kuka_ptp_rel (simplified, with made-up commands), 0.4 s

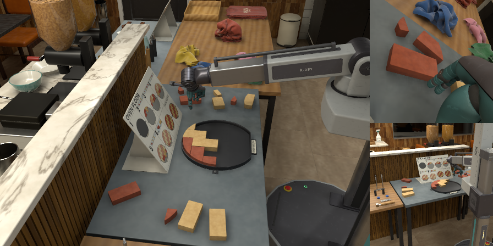R joints -10 78 201 -37 -85 104, 725 10 860, 0 0 -100, 3 -100 0, 65, tips 15 8 122, 23 88 123, 6 88 123, -9 31 79, -18 32 70. Torso joints 700. Base. Camera 248 1307 1745, 30 -75 -59, -93 -36 -2

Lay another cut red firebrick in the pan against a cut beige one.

GRIP(65.0)
SET_base({forward 27.9, left -106.8, turn_left 0.00})
